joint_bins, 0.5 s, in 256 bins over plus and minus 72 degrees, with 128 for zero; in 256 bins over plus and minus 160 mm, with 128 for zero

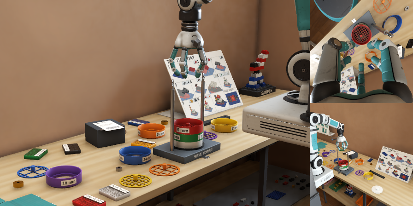R joints -11 1 117 0 61 12, 475 80 300, 0 0 -100, 100 -1 0, 59, tips 0 -39 147, 35 -11 147, 22 30 146, -22 30 147, -36 -12 146. Torso joints 653. Base. Camera -638 1494 646, 65 -72 -25, -74 -67 0

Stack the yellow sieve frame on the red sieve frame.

149 126 118 128 141 105 165 128 114 128 141 124 128 136 140 128 120 140 128 114 123 128 128 128 128 128
